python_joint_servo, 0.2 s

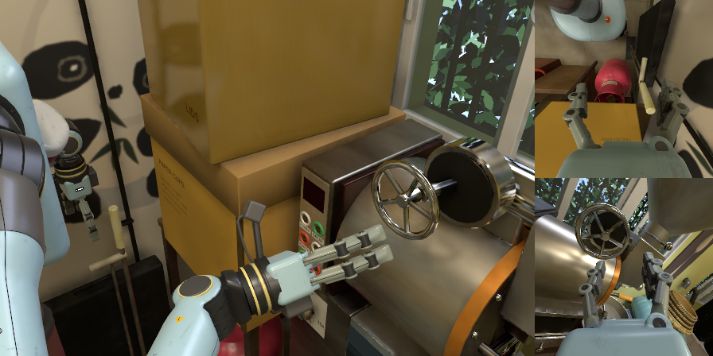R joints -37 63 139 -59 -59 -114, 415 -404 1205, 96 -23 15, -27 -74 61, 60. L joints -27 1 137 1 -110 1, 202 242 903, 0 0 -100, 0 100 0, 104. Torso joints 570. Camera 12 -738 1650, 48 67 -56, 81 -58 0
right.servo_j([-0.645, 1.102, 2.432, -1.033, -1.021, -1.992])
right.gripper.move(0.060)
left.servo_j([-0.465, 0.010, 2.387, 0.010, -1.913, 0.010])
left.gripper.move(0.104)
torso.move(0.570)

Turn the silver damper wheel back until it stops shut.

right.servo_j([-0.649, 1.097, 2.431, -1.039, -1.020, -1.991])
left.servo_j([-0.465, 0.009, 2.387, 0.009, -1.913, 0.009])
